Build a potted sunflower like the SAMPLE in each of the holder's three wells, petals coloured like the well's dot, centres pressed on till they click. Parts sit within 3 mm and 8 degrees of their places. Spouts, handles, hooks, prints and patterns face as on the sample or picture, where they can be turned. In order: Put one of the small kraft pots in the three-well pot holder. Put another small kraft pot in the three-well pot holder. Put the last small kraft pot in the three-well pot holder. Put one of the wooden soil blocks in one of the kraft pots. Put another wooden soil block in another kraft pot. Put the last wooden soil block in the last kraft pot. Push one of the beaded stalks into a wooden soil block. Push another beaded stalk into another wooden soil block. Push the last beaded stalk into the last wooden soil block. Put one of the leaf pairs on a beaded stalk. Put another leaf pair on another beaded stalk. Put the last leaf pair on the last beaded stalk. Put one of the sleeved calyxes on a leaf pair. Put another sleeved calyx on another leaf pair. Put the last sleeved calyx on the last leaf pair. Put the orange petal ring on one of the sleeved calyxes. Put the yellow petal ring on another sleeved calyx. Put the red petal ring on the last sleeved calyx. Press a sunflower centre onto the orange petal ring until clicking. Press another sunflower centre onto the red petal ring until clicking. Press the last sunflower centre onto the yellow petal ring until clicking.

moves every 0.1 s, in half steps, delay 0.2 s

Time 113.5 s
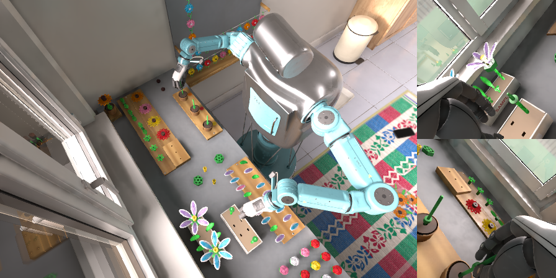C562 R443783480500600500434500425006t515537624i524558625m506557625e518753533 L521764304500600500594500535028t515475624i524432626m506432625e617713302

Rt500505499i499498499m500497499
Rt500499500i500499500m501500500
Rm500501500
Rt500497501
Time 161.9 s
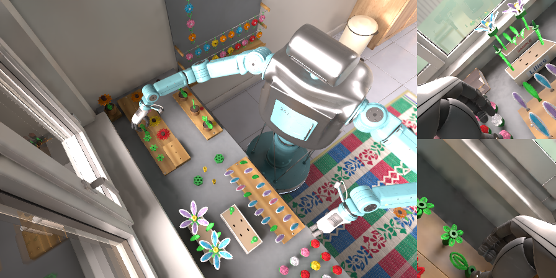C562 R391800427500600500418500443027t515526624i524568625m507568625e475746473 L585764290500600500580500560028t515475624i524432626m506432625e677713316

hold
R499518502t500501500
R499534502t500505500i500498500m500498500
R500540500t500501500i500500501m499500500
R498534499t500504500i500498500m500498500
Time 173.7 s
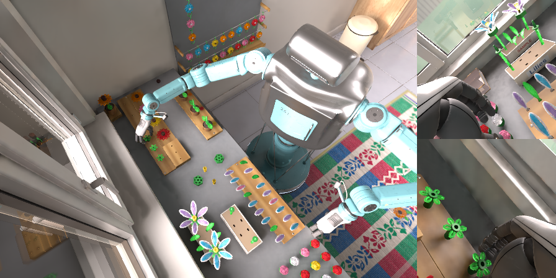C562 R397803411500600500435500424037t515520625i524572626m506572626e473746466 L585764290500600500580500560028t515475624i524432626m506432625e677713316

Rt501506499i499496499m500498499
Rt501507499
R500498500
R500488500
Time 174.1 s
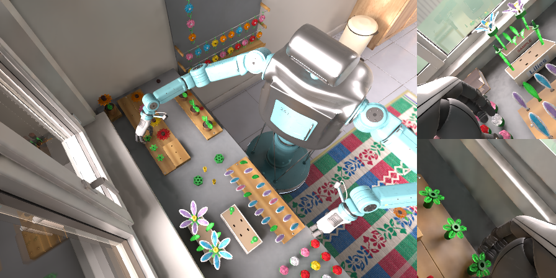C562 R397803411500600500435500424035t515520624i524569626m506571625e473746466 L585764290500600500580500560028t515475624i524432626m506432625e677713316

R500476500
R500466500
R503458500
R516442503500492500500
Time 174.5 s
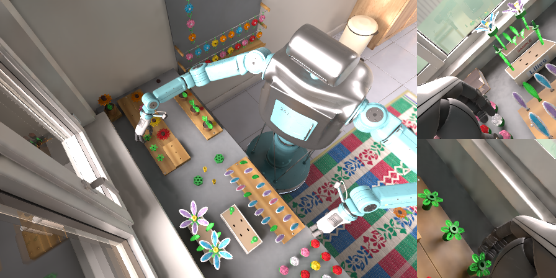C562 R397800411500600500435500424035t515520624i524569626m506571625e473745468 L585764290500600500580500560028t515475624i524432626m506432625e677713316

R536432507500482500500
R558430512498474499500
R572440514498468499500
R569456511500470500500
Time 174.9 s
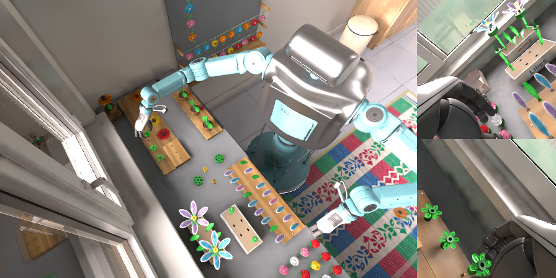C562 R403788412499600500442500419035t515520624i524569626m506571625e473739478 L585764290500600500580500560028t515475624i524432626m506432625e677713316

R558472509501476498500
R549480507500478497500
R546480507500478497500
R548480509498478499500
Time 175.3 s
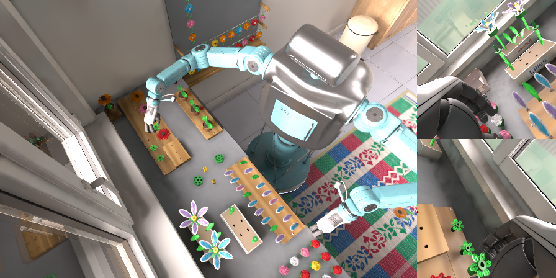C562 R416779415499600500459500409035t515520624i524569626m506571625e476733488 L585764290500600500580500560028t515475624i524432626m506432625e677713316

R548480509500478500500
R548482509500478500500
R548482509501478498500
R548484509500478497500
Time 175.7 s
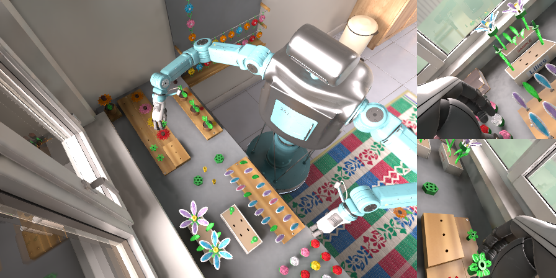C562 R426775417499600500474500403035t515520624i524569626m506571625e479731494 L585764290500600500580500560028t515475624i524432626m506432625e677713316

R548482509500476500500
R548482509500476500500
R548482509501478498500
R548482509501478498500
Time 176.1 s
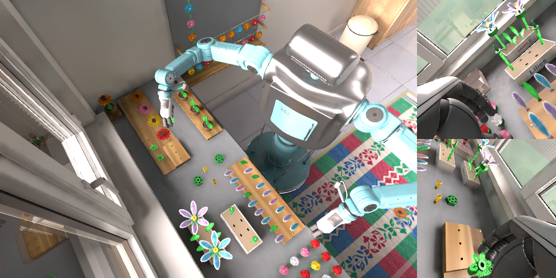C562 R436771418499600500491500400035t515520624i524569626m506571625e482734496 L585764290500600500580500560028t515475624i524432626m506432625e677713316

R548482509500478500500
R548482509498480499500
R552482510500480497500
R569478511501474498500
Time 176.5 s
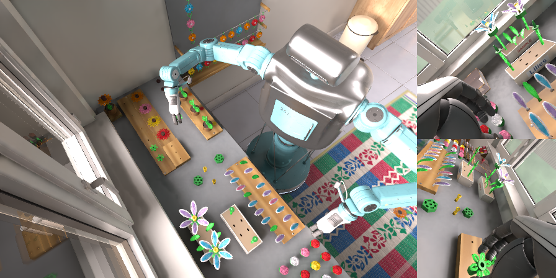C562 R446767420499600500507500400035t515520624i524569626m506571625e485736498 L585764290500600500580500560028t515475624i524432626m506432625e677713316

R587476515501470498500
R598482517500472500500
R595494517500478500500
R568512513501486498500
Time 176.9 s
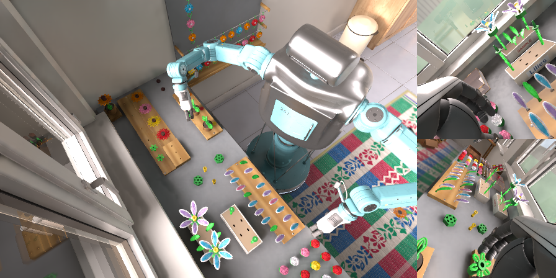C562 R462762423499600500525500403035t515520624i524569626m506571625e491741501 L585764290500600500580500560028t515475624i524432626m506432625e677713316

R539526507
R517524501
R507512501
R502504501
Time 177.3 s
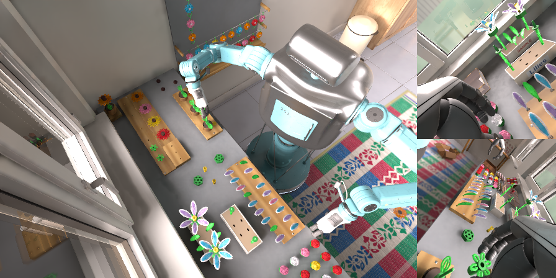C562 R475765425499600500534500406035t515520624i524569626m506571625e497745503 L585764290500600500580500560028t515475624i524432626m506432625e677713316

hold
hold
R506504505
R514508509
R514510509
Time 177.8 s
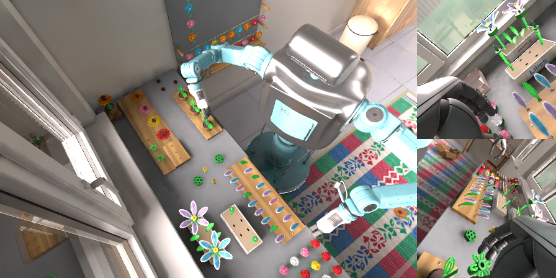C562 R475766426500600500533500406035t515520624i524569626m506571625e498746503 L585764290500600500580500560028t515475624i524432626m506432625e677713316

R512510507
R506512505
R503514503
R500514500
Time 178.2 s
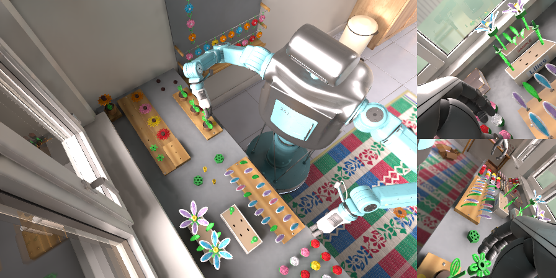C562 R478769427500600500533500406035t515520624i524569626m506571625e502748504 L585764290500600500580500560028t515475624i524432626m506432625e677713316

R500512500
R500512500
R500510500
R500506500
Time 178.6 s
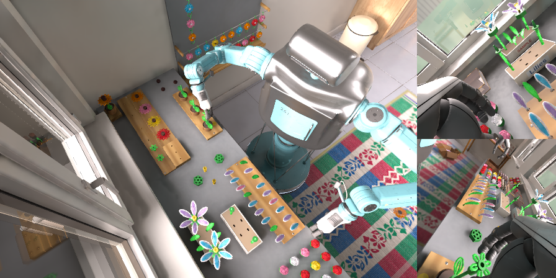C562 R478771428500600500533500406035t515520624i524569626m506571625e503749505 L585764290500600500580500560028t515475624i524432626m506432625e677713316

hold
hold
Rt502506499m500499500
R500502500
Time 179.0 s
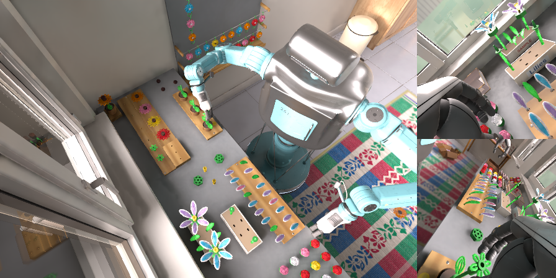C562 R478772428500600500533500406035t515520624i524569626m506571625e503749505 L585764290500600500580500560028t515475624i524432626m506432625e677713316

R502516501
R502530501
R502542501
R500548500
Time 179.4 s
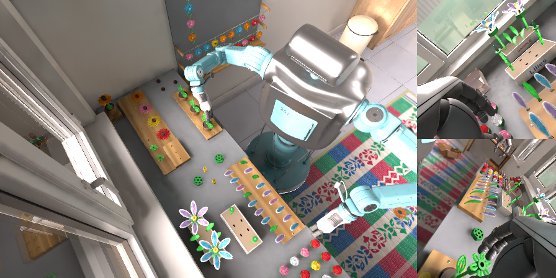C562 R479776428500600500533500406035t516521624i524570626m506571626e505750505 L585764290500600500580500560028t515475624i524432626m506432625e677713316

R500542500
R500530500
R500516500
R500506500
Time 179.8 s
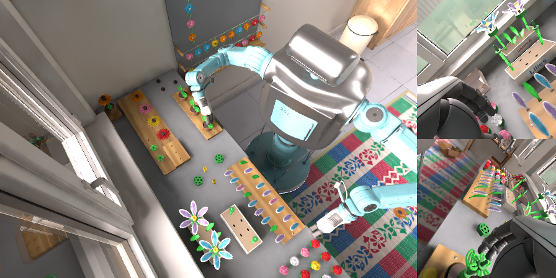C562 R478784428500600500534500406035t516521624i524570626m506571626e508752505 L585764290500600500580500560028t515475624i524432626m506432625e677713316

hold
R500500500
Rt500504499i500497499
Rt500501500i500499500m500499500
R500498500t500499500i500501500m500501500
Rt500499500m500502500
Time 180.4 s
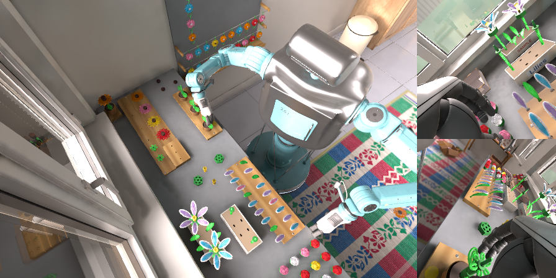C562 R479785428500600500533500406035t515520624i524570626m506571626e508752505 L585764290500600500580500560028t515475624i524432626m506432625e677713316

R500498500t500498500i500502500m500503500
R500498500t500498500i500503500m500503500
R500496500t500495500i500507500m500505500
R500486500t500493500i499510500m500508500
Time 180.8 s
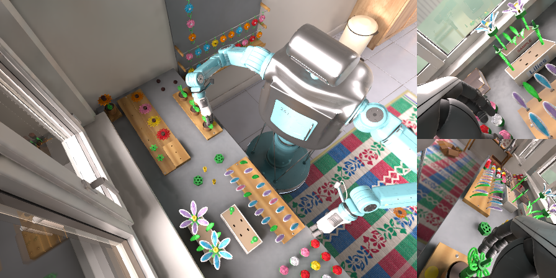C562 R479785428500600500533500406039t515518624i524572626m506573626e508752505 L585764290500600500580500560028t515475624i524432626m506432625e677713316

R500472500t500495500i499507499
R500458500t500498500
R495446496502502501500
R476444482500506500500
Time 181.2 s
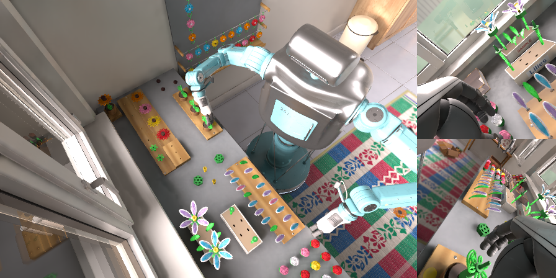C562 R478780428500600500533500406054t515512624i524581626m506581626e506751505 L585764290500600500580500560028t515475624i524432626m506432625e677713316

R456450466500510500500
R432474451500516500500
R418500439500520500500
R412518434498522499500e430454465
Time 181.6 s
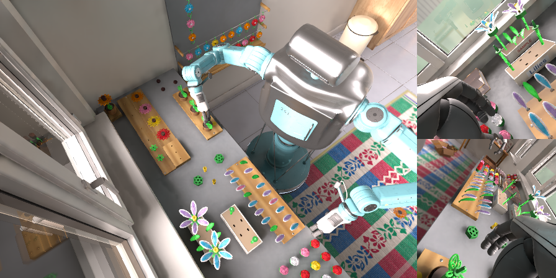C562 R472770423499600500528501404054t515512624i523581625m506582626e494745501 L585764290500600500580500561028t515475624i524432626m506432625e677713316

R412526434497524500500e437456463
R412530437499526502500e445470454
R411532438499526502500e454490443
R409532437499526502500e464516431
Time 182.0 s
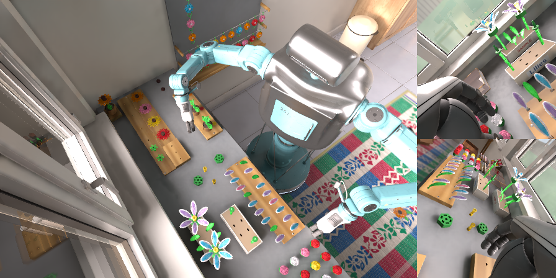C562 R454773409500600500512500401054t515512624i523582625m506582626e480736492 L585764290500600500580500561028t515475624i524432626m506432625e677713316

R412534437499526502500e473538417
R415538434499524502500
R418542436499522502500
R424552439499518502500
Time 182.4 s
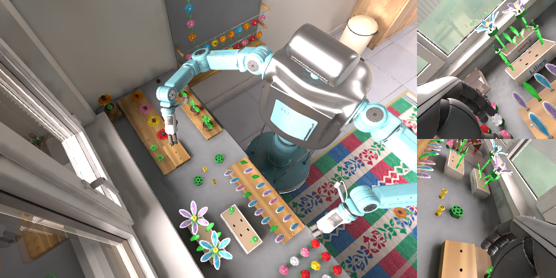C562 R435780396501600500493500400054t515512624i523582625m506582626e473742475 L585764290500600500580500560028t515475624i524432626m506432625e677713316

R431560445499512502500
R454562461499506502500
R477554478500502503500
R493534489
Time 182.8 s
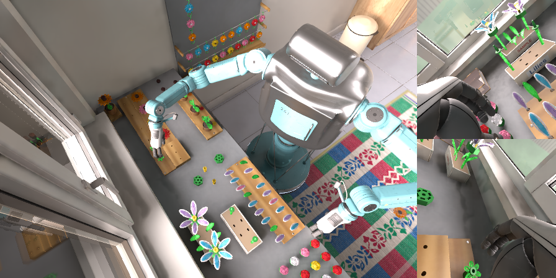C562 R419790384501600500482500402054t515512624i523582625m506582626e471746457 L585764290500600500580500561028t515475624i524432626m506432625e677713316

hold
hold
hold
R500516500
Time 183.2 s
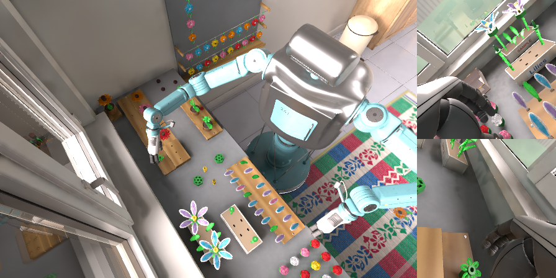C562 R417796382500600500481500402054t515512624i523582625m506582626e472747454 L585764290500600500580500560028t515475624i524432626m506432625e677713316

R498532499
R498538499
R500532500
R502518501
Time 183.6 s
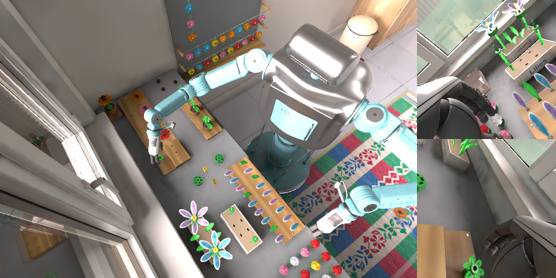C562 R417800382500600500481500402054t515512624i523582625m506582626e473749452 L585764290500600500580500560028t515475624i524432626m506432625e677713316

R500506500
hold
hold
Rt500504500i500497500m500497499
Rt500506500i500495500m500495499
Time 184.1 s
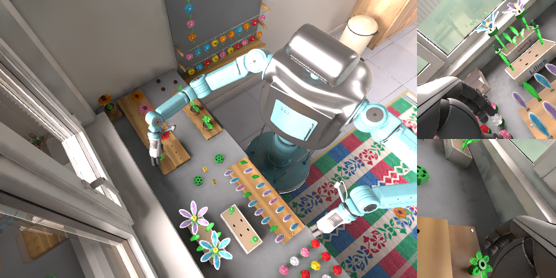C562 R417804382500600500481500402053t515513624i523581625m506581625e473750452 L585764290500600500580500560028t515475624i524432626m506432625e677713316

Rm500495500
Rt500504500i500495500m500496500
Rt500504500i500496500m500496500
Rt500504500i500496500m500495500
Rt500504500i500496500m500495500
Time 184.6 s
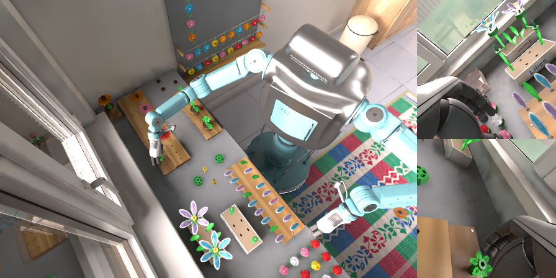C562 R417803382500600500481500402041t515519624i523575625m506575625e473750452 L585764290500600500580500560028t515475624i524432626m506432625e677713316

Rt500499500i500496500m500496500
Ri500496500m501500500
Rt500504499i501500500m500499500
R500498500t501508499i500501500m500498500
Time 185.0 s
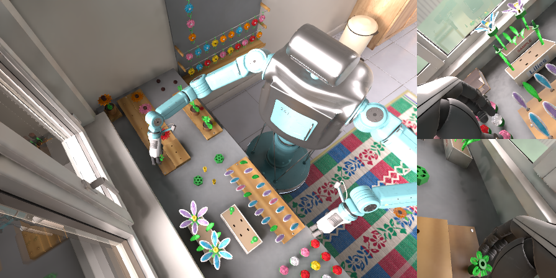C562 R417803382500600500481500402037t515518625i524571625m506571625e473750452 L585764290500600500580500560028t515475624i524432626m506432625e677713316

R500488500t500506499m500499500
R500476500i499498499m500498499
R500466500
R500458503i500498500
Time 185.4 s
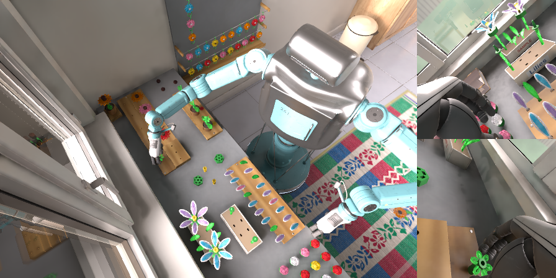C562 R417801382500600500481500402036t515521624i524572625m506572626e473749453 L585764290500600500580500560028t515475624i524432626m506432625e677713316

R508444515
R517432533
R530432554
R537438571t501505499m500497499
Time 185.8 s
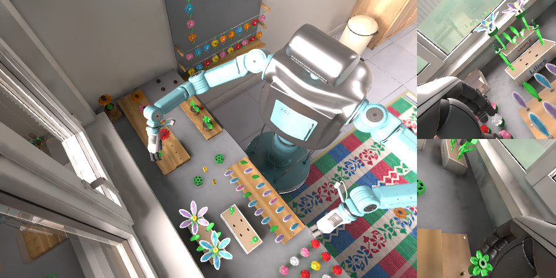C562 R419790386499600500481500402036t515521624i524572625m506572625e472746460 L585764290500600500580500560028t515475624i524432626m506432625e677713316

R544448581i500497499
R546456585
R548462582t500505500e527452598
R547464578e537478581
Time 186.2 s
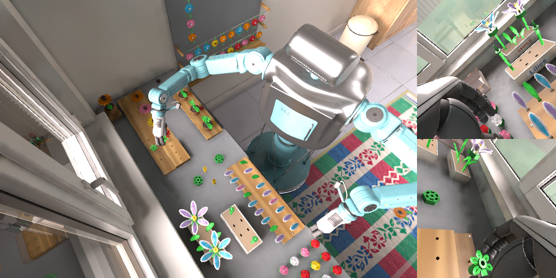C562 R428778402499600500481500402035t516521624i524571625m506571625e474738481 L585764290500600500580500560028t515475624i524432626m506432625e677713316

R547464581e550508565
R547466587
R546464591
R548466592
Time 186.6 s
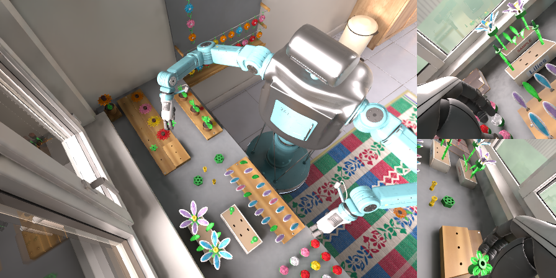C562 R438770419499600499481499402035t515521625i524571625m506571625e485738496 L585764290500600500580500560028t515475624i524432626m506432625e677713316

R548468592
R549470594e563522534
R549480594e567516535
R548494592
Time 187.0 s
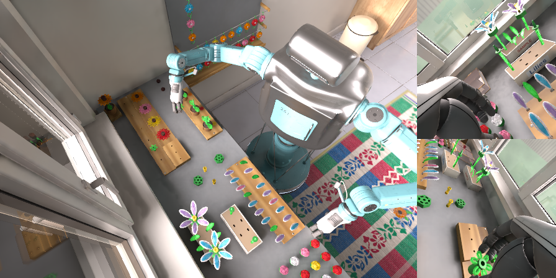C562 R448763438499600499481499402035t515521625i524571625m506571625e499745504 L585764290500600500580500560028t515475624i524432626m506432625e677713316

R535512571
R521526541
R509526518
R504516508
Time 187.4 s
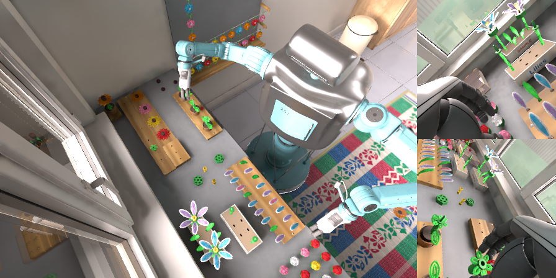C562 R456764453500600500481499402035t515521625i524571625m506571625e511750508 L585764290500600500580500560028t515475624i524432626m506432625e677713316

hold
hold
hold
R507504504
R516508506
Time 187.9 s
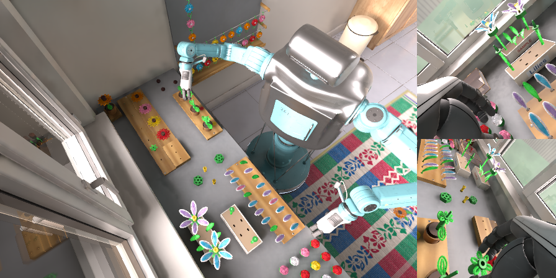C562 R456766454500600500481500402035t515521625i524571625m506571625e512750508 L585764290500600500580500560028t515475624i524432626m506432625e677713316

R518510507501500498500
R515512504
R509514502
R504514501
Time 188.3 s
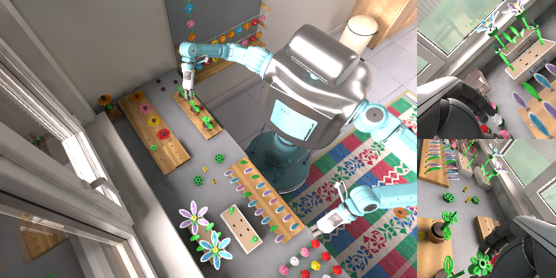C562 R459768455501600500481500402035t515521625i524571625m506571625e516752509 L585764290500600500580500560028t515475624i524432626m506432625e677713316

R502514501
R500514500
R500512500
R500510500
